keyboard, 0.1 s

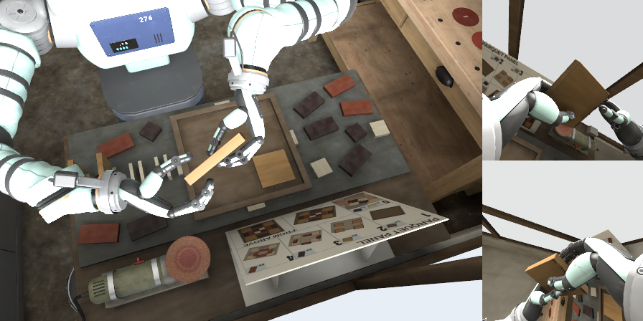R -52 428 173, 78 -27 56, 62 40 -67, 36, tips 13 15 105, 20 63 105, 5 64 105. L -20 455 211, -70 38 -61, -72 -32 62, 9, tips 13 -25 105, 20 -46 106, 6 -46 105. Base. Camera 861, 3 91 41, 100 -3 0

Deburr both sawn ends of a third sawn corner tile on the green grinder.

R> a14 f5 s10 L> x9
